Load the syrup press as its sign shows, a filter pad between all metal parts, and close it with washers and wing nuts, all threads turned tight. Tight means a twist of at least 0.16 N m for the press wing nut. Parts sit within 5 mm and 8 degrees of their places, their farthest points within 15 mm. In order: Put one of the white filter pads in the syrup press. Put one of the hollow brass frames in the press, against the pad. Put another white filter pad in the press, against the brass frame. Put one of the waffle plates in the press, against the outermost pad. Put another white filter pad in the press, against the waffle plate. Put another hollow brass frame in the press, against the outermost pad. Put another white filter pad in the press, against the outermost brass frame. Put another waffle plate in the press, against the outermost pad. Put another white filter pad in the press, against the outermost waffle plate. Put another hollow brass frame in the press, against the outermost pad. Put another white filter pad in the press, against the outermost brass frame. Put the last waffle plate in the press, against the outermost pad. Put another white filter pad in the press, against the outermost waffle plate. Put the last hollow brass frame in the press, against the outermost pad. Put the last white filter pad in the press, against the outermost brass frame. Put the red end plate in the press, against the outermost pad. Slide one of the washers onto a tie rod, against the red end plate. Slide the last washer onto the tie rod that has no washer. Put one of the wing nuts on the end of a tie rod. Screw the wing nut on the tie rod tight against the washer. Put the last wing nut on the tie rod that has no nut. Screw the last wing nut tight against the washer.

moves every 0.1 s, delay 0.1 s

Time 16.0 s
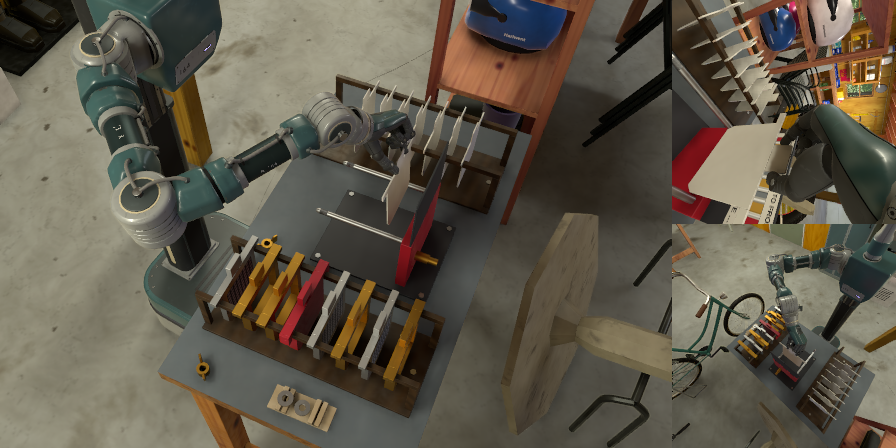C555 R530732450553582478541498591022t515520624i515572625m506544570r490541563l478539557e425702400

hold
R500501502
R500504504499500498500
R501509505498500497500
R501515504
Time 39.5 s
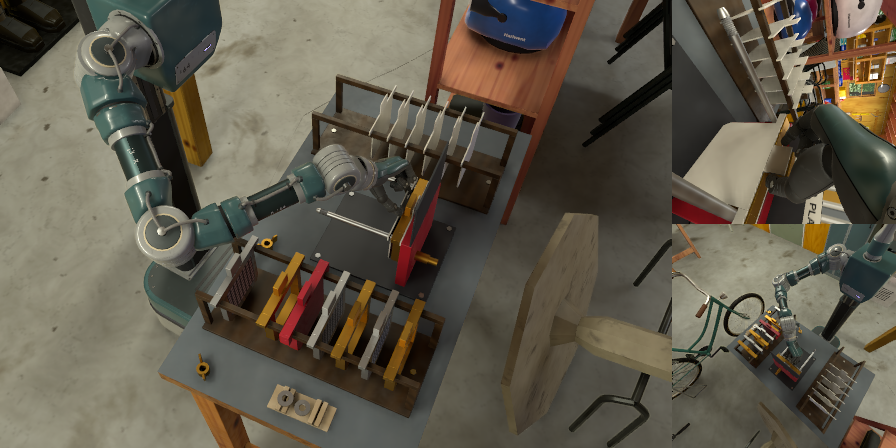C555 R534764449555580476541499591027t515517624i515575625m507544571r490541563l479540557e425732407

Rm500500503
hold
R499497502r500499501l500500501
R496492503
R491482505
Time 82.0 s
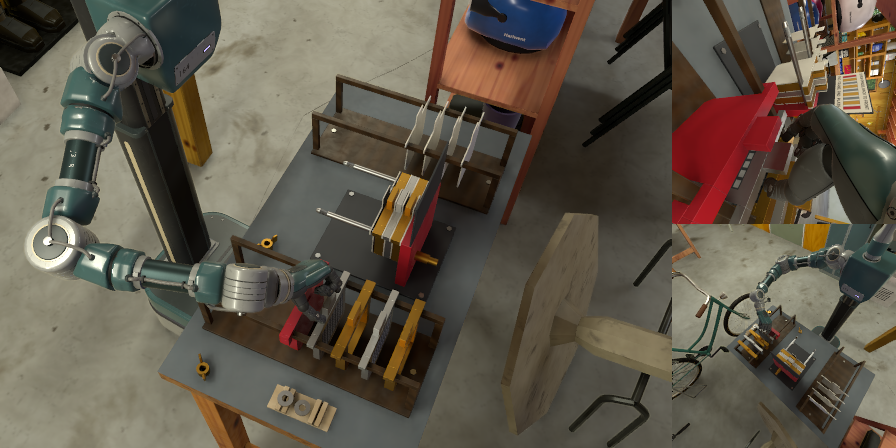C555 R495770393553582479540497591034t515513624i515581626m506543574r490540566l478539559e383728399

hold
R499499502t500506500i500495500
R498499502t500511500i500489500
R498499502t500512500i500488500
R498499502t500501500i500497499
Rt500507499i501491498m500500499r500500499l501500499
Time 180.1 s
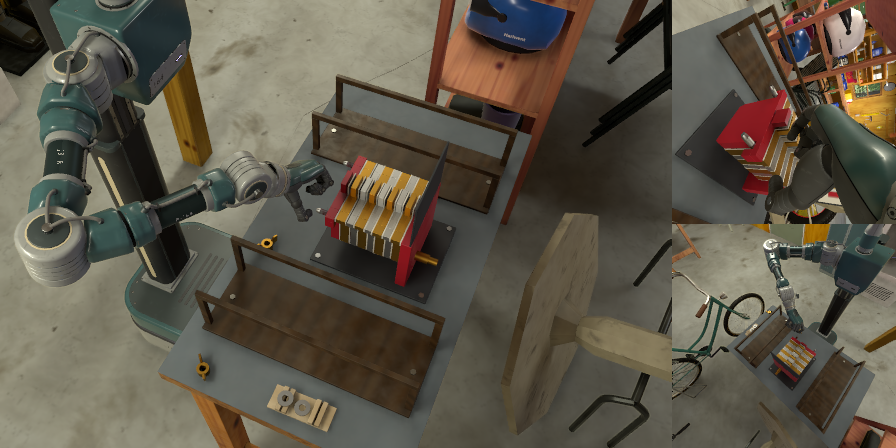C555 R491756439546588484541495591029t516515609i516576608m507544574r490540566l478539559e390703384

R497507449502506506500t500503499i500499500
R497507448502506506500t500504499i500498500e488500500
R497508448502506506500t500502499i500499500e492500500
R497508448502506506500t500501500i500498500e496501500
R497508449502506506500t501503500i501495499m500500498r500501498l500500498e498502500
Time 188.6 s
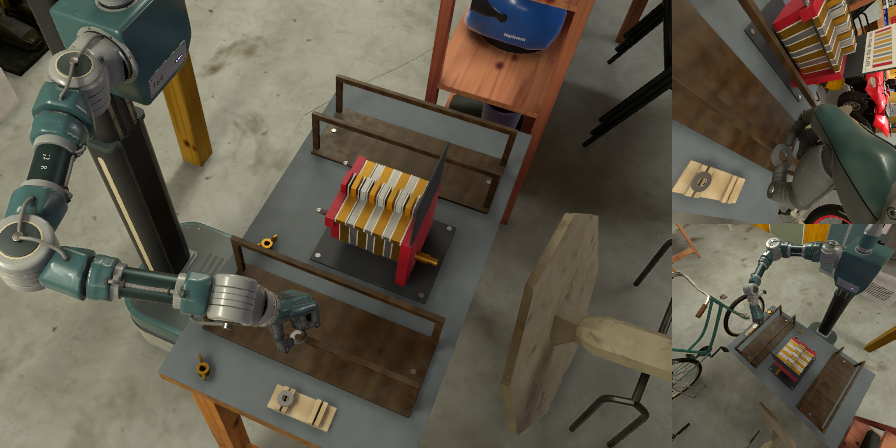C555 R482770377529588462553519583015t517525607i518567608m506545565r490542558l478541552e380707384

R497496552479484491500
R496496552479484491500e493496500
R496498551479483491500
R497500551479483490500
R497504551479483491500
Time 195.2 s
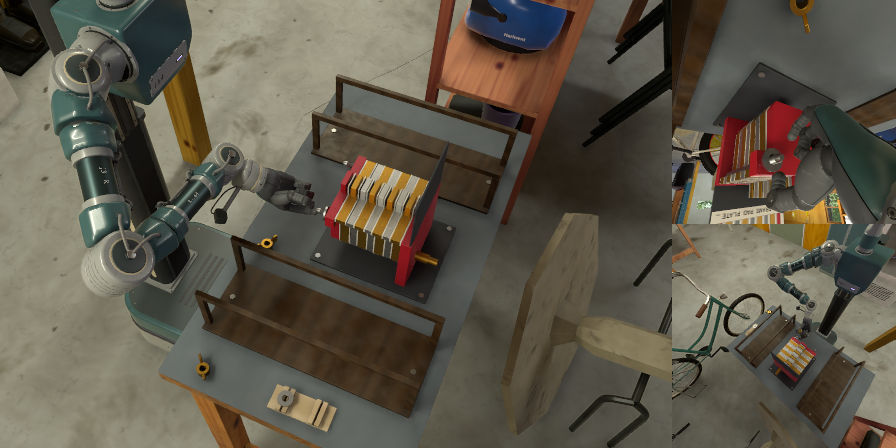C555 R489774451593499463516591538027t516517606i516576607m506543575r490540566l478539559e406731392

R486499507e497501500
R493500504
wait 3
Rt501499502i500502503
Rt502494510i498509512
Rt502485516i499520516
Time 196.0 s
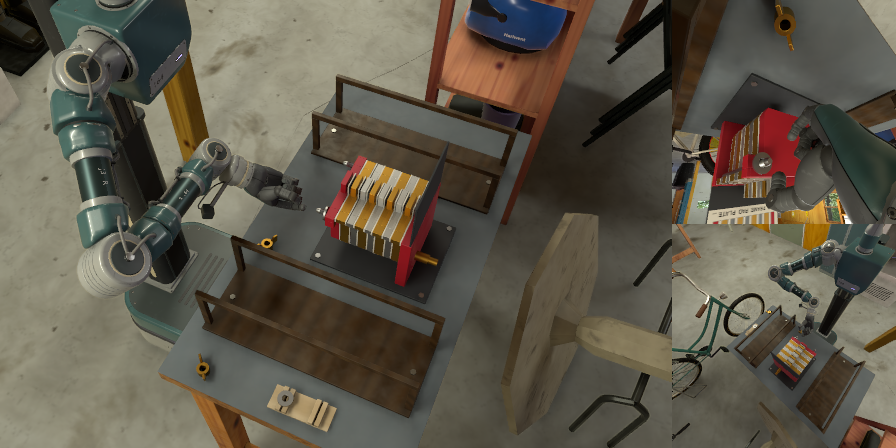C555 R484774453593499463516591538028t516517607i516577608m506543574r490540566l478539559e404732393

Rt499476514i500524511
Rt497479507i501514505
Rt500487501i501505501
Rt499494499i500503500
hold
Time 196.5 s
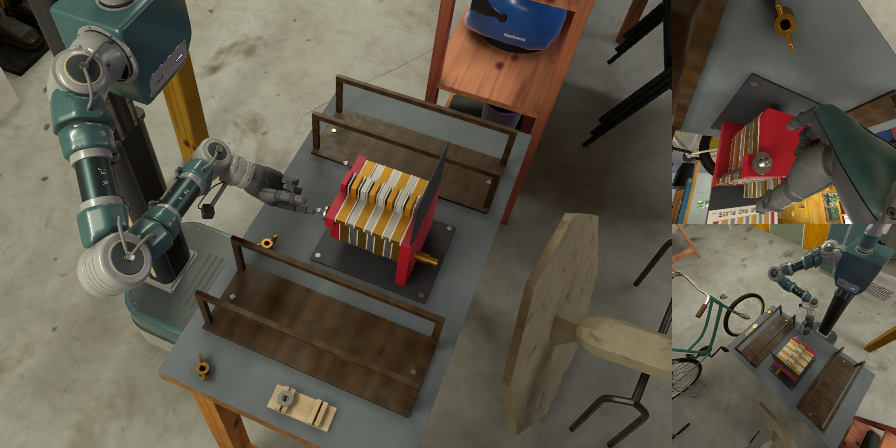C555 R484774453593499463516591538068t516490624i515603625m506543574r490540566l478539559e404732393

Rt499501500i500499500
R497499500502502499500t499507501i500493501
R494498497505505499500t500512501i500489501
R494496488510510499500t500514501i500492500
R498493478515515498500t500512500i500495499
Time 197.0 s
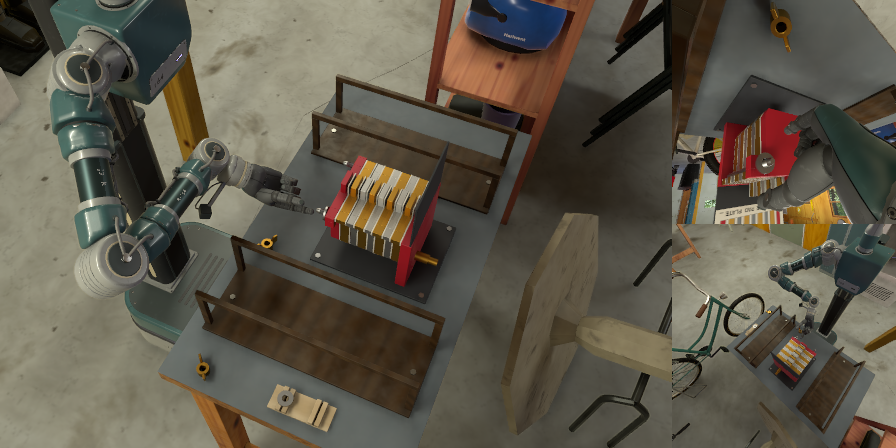C555 R483773451591500458519589542055t515498624i515593627m506543574r490540566l478539559e403733392

R501492472518519497500t500512500i500493499
R503492471519519497500t500512500i500491500
R504493472519519497500t500510500i500490500
R504492472519519497500t500503500i500495500
R504492472519520497500t500502500i500496500
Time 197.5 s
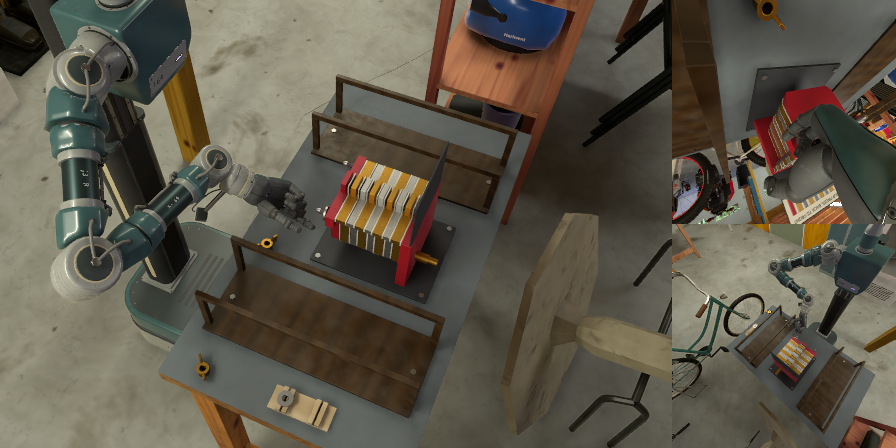C555 R483770435573514433541570559032t515515625i515581626m506543574r490540566l478539559e394730390

R504492471519520497500t500498500
R504492471519519497500t500504499i500494499m500500498r500500499l500500499
R504491470519519497500t500502500i500498500m500501500r500501500l501500500
R503492470519519497500t500504500i500496500m500500499
R502493469519519497500t499500500i500501500m500500501r500500501l500500501e486486495
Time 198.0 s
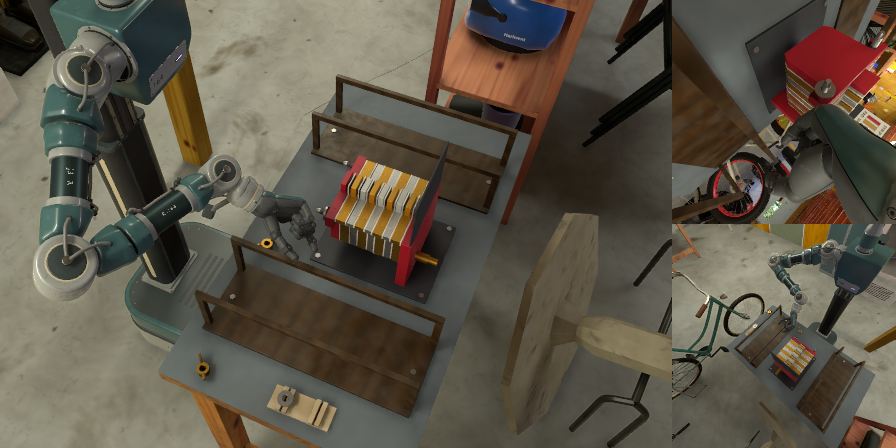C555 R484767418548536420566544560027t515517624i515576626m506544574r490540566l479539559e387725387

R501493469519519497500e487485496
R501493469519519497500t500499500
R500494469519519497500
R499495468518519497500
R498495469518519497500
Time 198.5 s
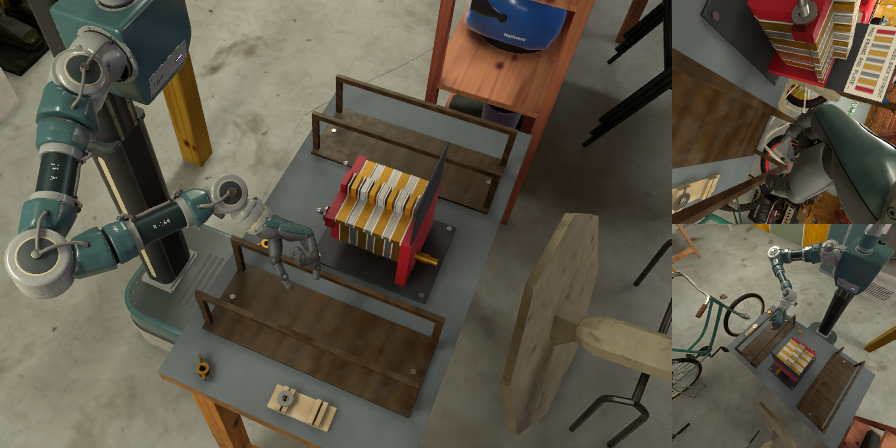C555 R483765401524562425587520545027t515517624i515576625m506544574r490540567l478539560e380719386

R497495469519519497500
R496496470519519497500
R495497470519519497500
R495498471519519497500
R495498471519519497500
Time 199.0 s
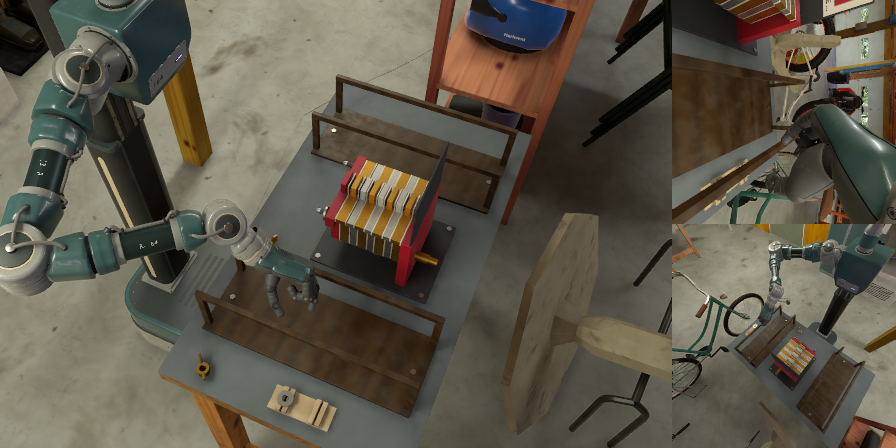C555 R480764385506584446599503516027t515517624i515576625m506544574r490540567l478539560e374715385

R494498470519519497500
R494498470519519497500
R493499470519519497500
R493499469518520497500
R493502469518519497500
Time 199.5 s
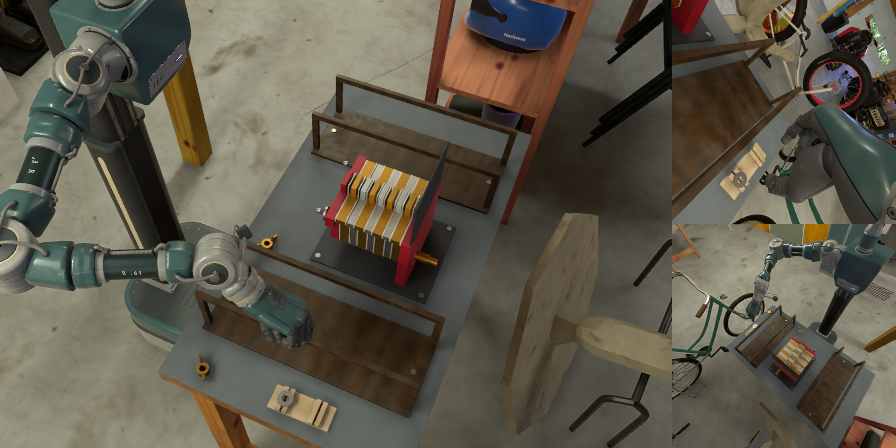C555 R476764370499598479598497482027t515517624i515576625m506544574r490540567l478539560e370712385

R493506470517518497500
R495521480512512498500
R498538492505505499500
R499551500
R499554502e509513501
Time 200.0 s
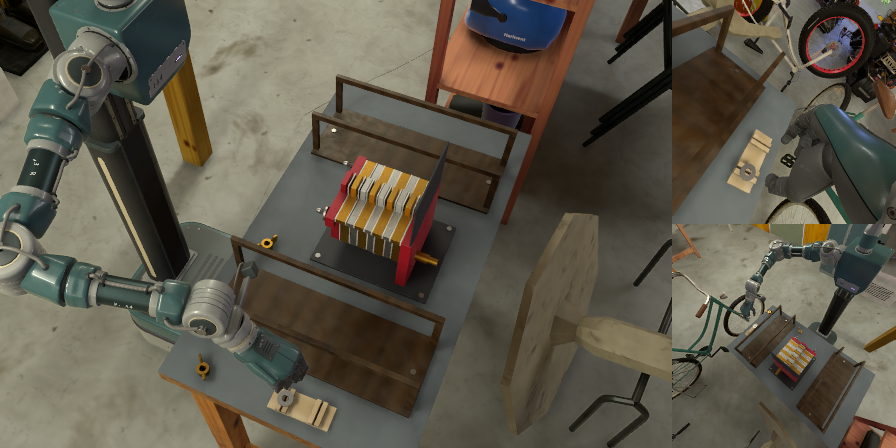C555 R474776360500600500592500461027t515517624i515576625m506544574r490540567l478539560e370714386

R499551502e510515502
R500545501e510517503
R499536502
R499523502
R499511502
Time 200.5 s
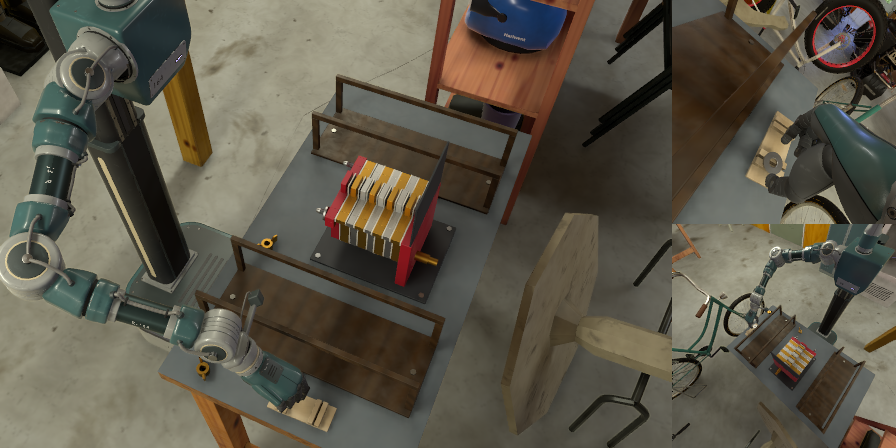C555 R474800360500600500592500461027t515517624i515576625m506544574r490540567l478539560e375722387

hold
hold
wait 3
R500498502
hold
hold
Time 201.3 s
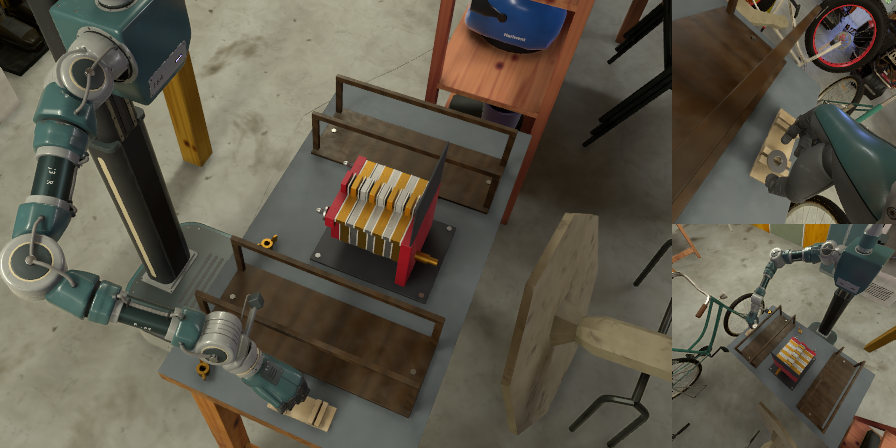C555 R474802360500600500592500461027t515517624i515576625m506544574r490540567l478539560e376723387

R499499502
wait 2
R499502500
R499505498
R499508498501500500500
R499508499
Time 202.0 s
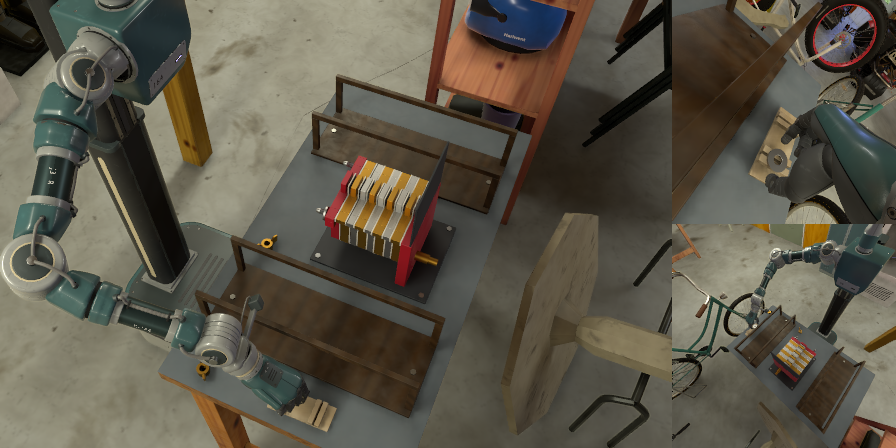C555 R474803360500600500592500461027t515517624i515576625m506544574r490540567l478539560e376724387

R498506500
R499502501
hold
hold
Rt500504500i500496500
Rt500510500i500491500
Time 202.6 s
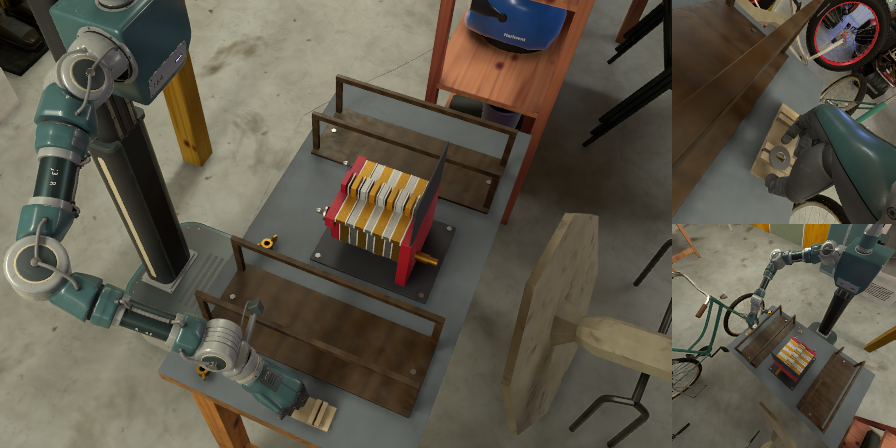C555 R474806359500600501592500461027t515518624i515576625m506544574r490540567l478539560e377725388

Rt500505500i500494500
Rt500505499i500495499m500500499r500500499l501500499
Rt500501500i500497500m500500501l501500500
Rt500499500i499500500
Rt500504499i500495499m500500499
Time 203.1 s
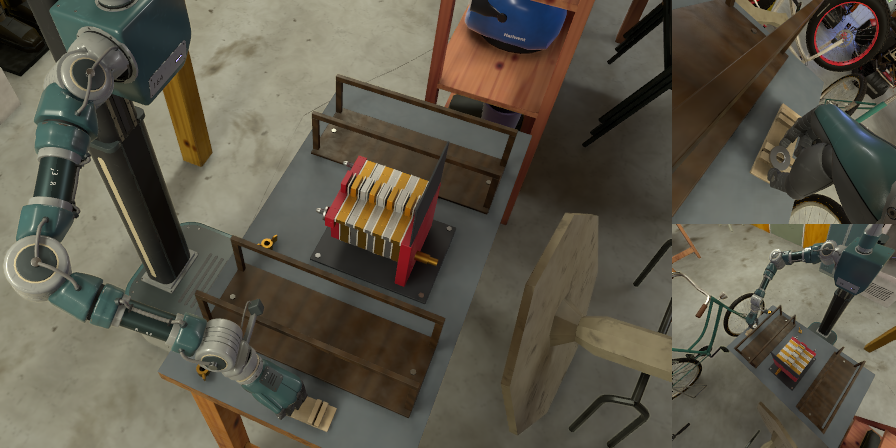C555 R474806359500600501592500461017t515524624i515569625m506544574r490540566l479539559e377725388

Rt501510498i501490498m500500497r500500497l500500498
Rt501514497i502487497l501500497
Rm500500497r500500497
Rt501513497i502487497m500500497r500500497l501501497
R499497502m500500497r500500497
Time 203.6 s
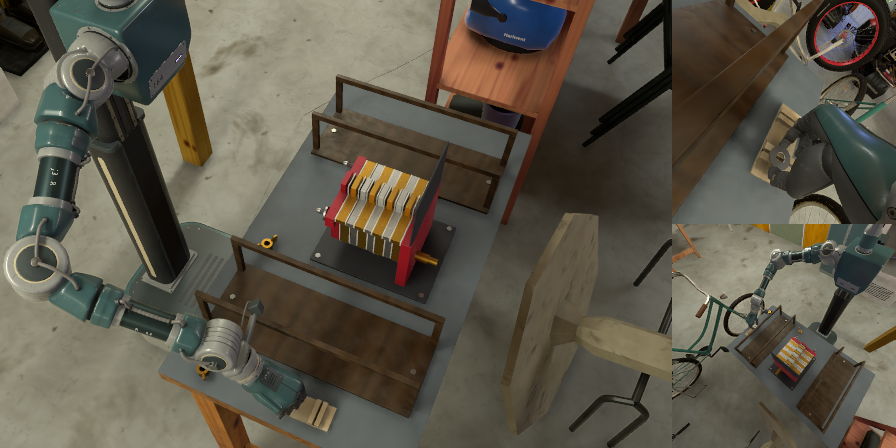C555 R474806359500600501592500461014t516526624i516567625m506544571r490540563l479539557e377725388

R499495502m500500497r500500497l500500498
R500491501t501513497i501487496m500500497r500500497l500500498
R500484501
R500471502m500500497r500501498l500501498
R499458502
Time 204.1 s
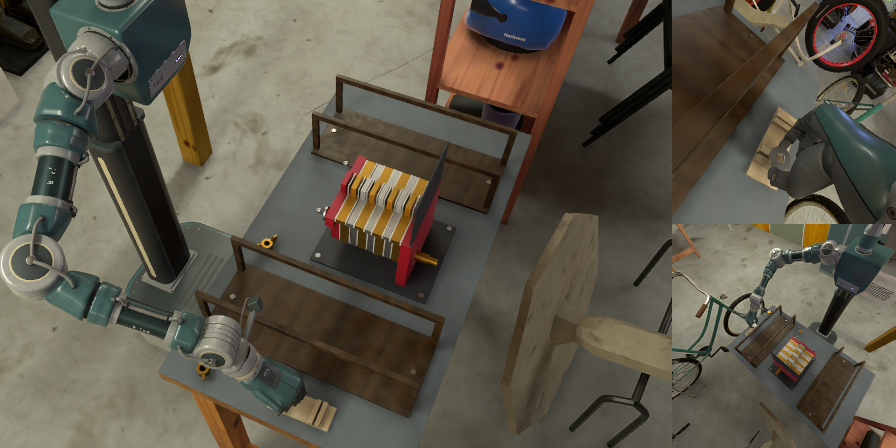C555 R474801359500600501592500461014t516526624i515567625m506544566r490540559l479540553e376723387

R499450502
R500446502t501514497m500501498r500501499l500501499
R501445502
R501449507498498501500
R503463524491491502500r499501499l500501499
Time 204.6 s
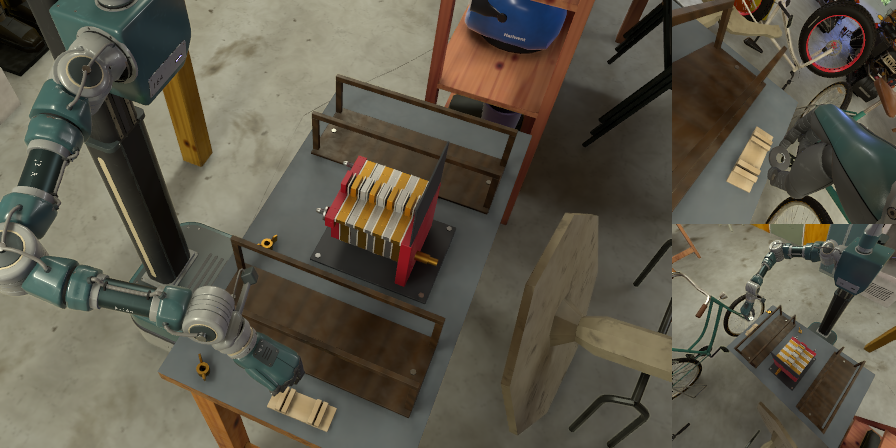C555 R474774359500600500592500461015t516526624i515567625m506545563r490541557l478541551e371715386

R505477540485485503500
R506486548482482504500
R507489548481481504500e506500499
R506491547481481504500e510501499
R505492547481481503500e511502499
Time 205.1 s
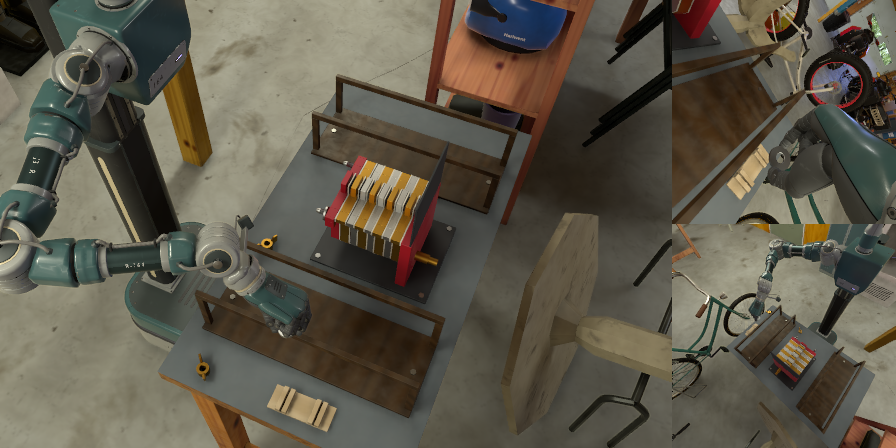C555 R477763378498596471599499488015t516526624i515567625m506545563r490542556l478542551e371712385

R505492546481480503500
R505492546481480504500
R505492545481481504500
R505492545481481504500
R504493545480481504500
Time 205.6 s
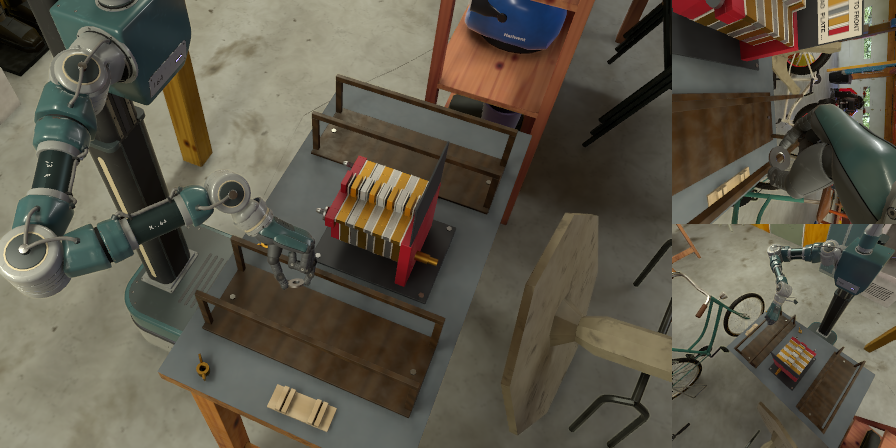C555 R481759401507580440597508522015t516526624i515567625m506545563r490542556l478542551e380715385

R504495546480481504500
R505497547481481503500e533509505
R505500547481481503500e535509507
R504503547481481504500e537512510
R504506546481481504500e538513513
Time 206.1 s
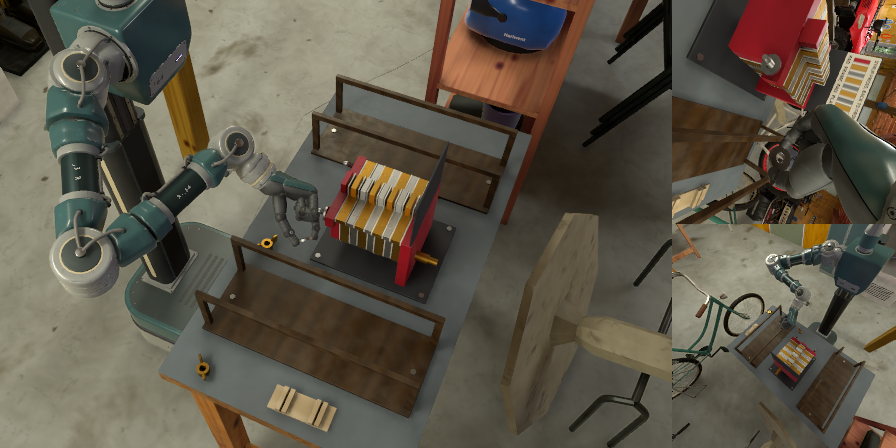C555 R485756424527556421583527548015t516526624i515567625m506545563r490542556l478542551e397721387

R504509545481481504500e537512515
R504512544481481503500t500514497r500501499e536511517
R503514543481481503500
R503515542481481504500
R503514541481481504500
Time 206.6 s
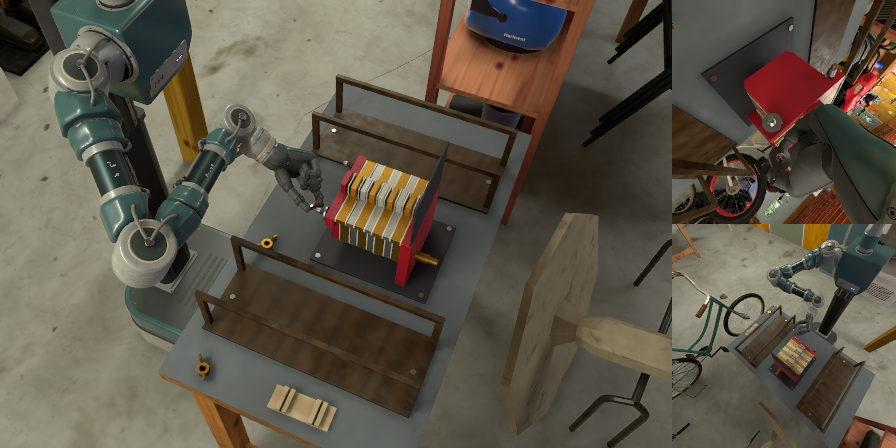C555 R489761446551530420562552559015t515526624i515567625m506545563r490543556l478542551e417728396

R503515541481480504500
R504515541481480503500
R504515540481481503500e531501525
R504515540481481504500
R504514540481481504500
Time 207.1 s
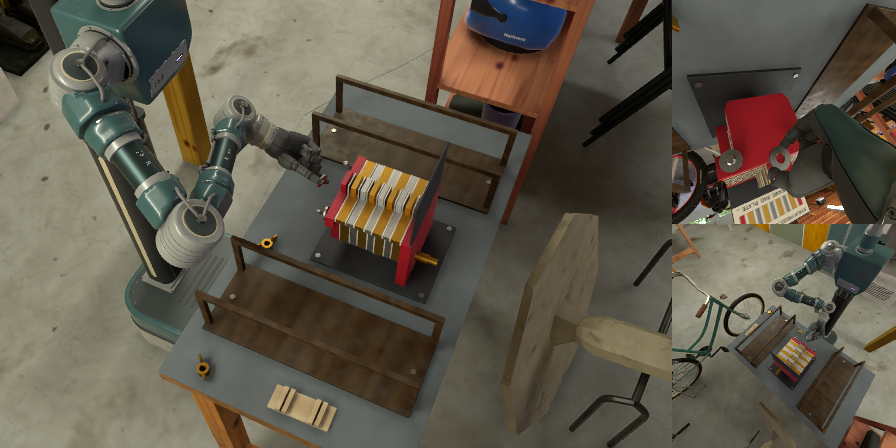C555 R492768468576509435537576553015t515526624i515567625m506545563r490543556l478542551e434732408

R506514539482482503500
R507513534484484503500
R509509522489489502500
R509504511494494501500
R505501504498497501500
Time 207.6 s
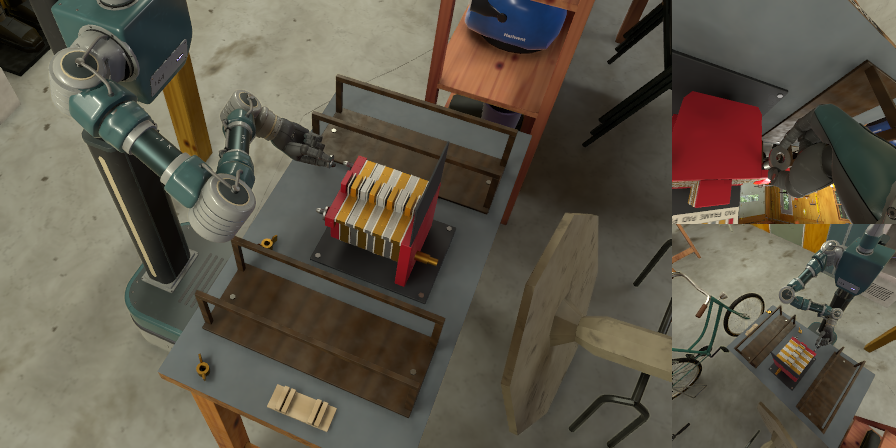C555 R497774485590498456520591537015t515526624i515567625m506545563r490543555l478542551e447731421

hold
hold
hold
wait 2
R499501501
hold
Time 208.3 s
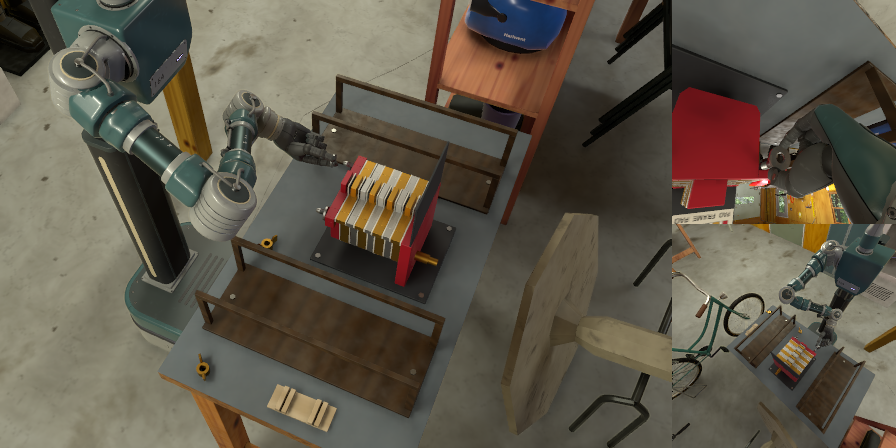C555 R498774485591499458519591537015t515526624i515567625m506545563r490543555l478542551e447731422

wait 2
R500500501
R502499501
R504499500500501500500
R505499500
R505499500
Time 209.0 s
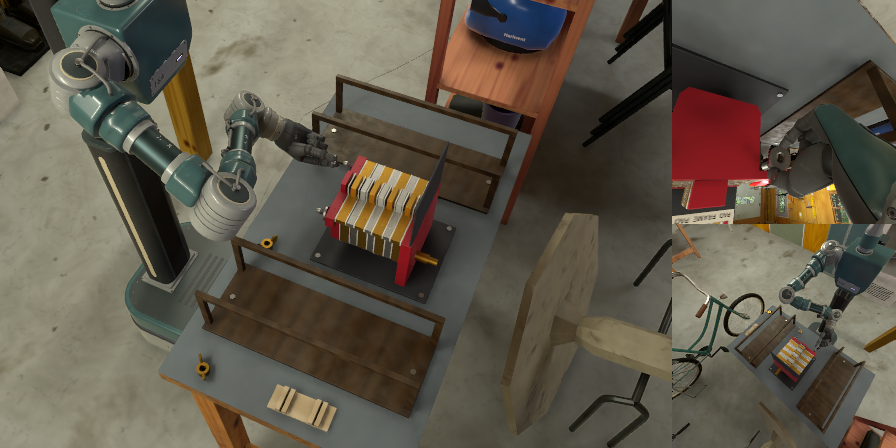C555 R499774485590499457519591537015t515526624i515567625m506545563r490543555l478542551e447731421

R505498500500501500500
R505499500
R505499500
R504499500499501500500
R504499500
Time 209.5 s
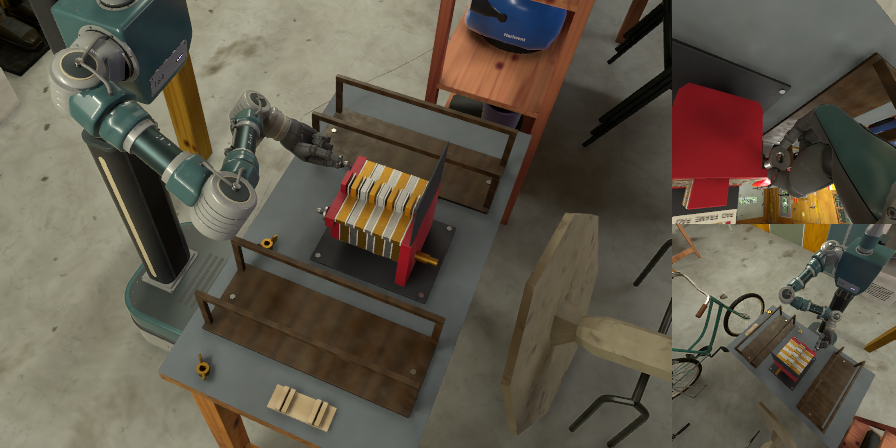C555 R502774484590499456519591537015t515526624i515567625m506545563r490543555l478542551e448730422

R505499500
R505499499
R505499499
R504499499
R504500499
